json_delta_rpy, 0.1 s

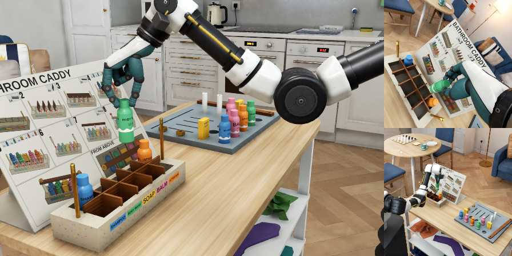R 678 -221 214, 0 0 -100, 99 15 0, 14, tips 16 33 125, 24 63 125, 6 60 126, -11 43 56, -22 42 51. Base. Camera 436 579 429, 11 -94 -32, -99 -12 -1

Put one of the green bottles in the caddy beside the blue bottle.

{"arm": {"position": {"x": 5.5, "y": 23.2, "z": -4.1}, "grip": 0.00}}
